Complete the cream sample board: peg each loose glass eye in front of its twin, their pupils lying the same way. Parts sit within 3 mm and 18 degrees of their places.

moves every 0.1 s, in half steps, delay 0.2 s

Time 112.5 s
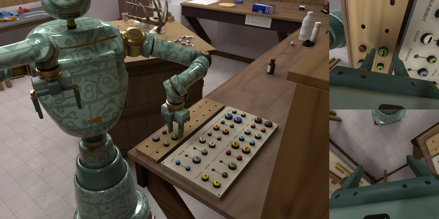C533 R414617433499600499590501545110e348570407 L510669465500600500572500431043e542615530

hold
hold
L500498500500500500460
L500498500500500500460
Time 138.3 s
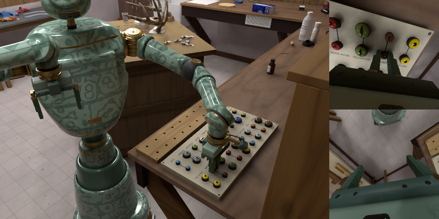C533 R414618433499600499590501545110e348570407 L542674419500600500435500424017e529608490

hold
hold
L501500502
hold
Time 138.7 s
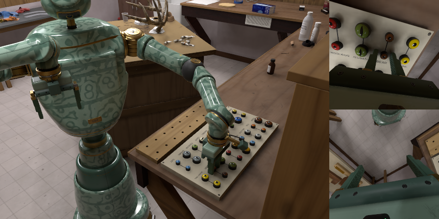C533 R414618433499600499590501545110e348570407 L542674419500600500435500424031e529608490

L500492500
L498478501
L492466507
L484458515
L470456527
L452452542
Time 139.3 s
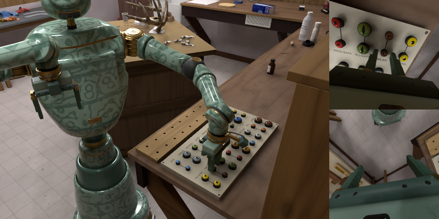C533 R414618433499600499590501545110e348570407 L541671420500600500435500424031e530606491

L439454554
L430458562502500499500
L424460564
L425460566
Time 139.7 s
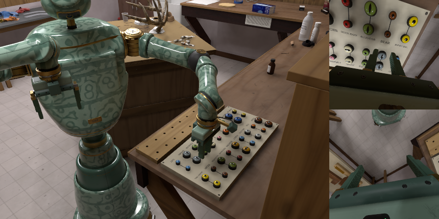C533 R414618433499600499590501545110e348570407 L532661428500600499435499424031e536602501

L425460566
L425460566
L429464560
L439468552
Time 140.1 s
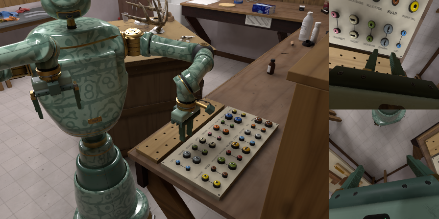C533 R414618433499600499590501545110e348570407 L516652441501600499435500424031e541599510

L453476540
L468482528
L481490516
L492496507
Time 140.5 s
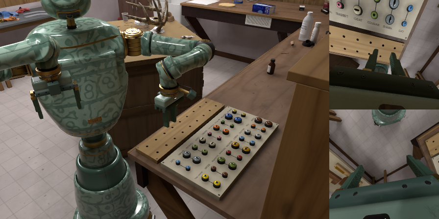C533 R414617433499600499590501545110e348570407 L504646451501600499435500424031e542597514

hold
hold
hold
hold
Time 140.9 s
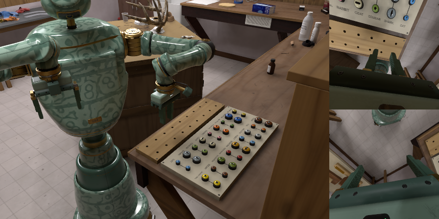C533 R414618433499600499590501545110e348570407 L501644454500600500435500424031e542597514

hold
hold
hold
hold
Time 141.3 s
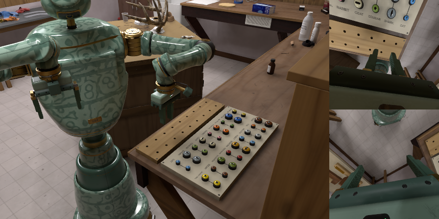C533 R414617433499600499590501545110e348570407 L501644454500600500435500424031e542597514

hold
hold
hold
hold
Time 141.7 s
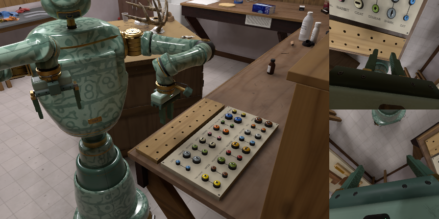C533 R414617433499600499590501545110e348570407 L501644454500600500435500424031e542597514

done
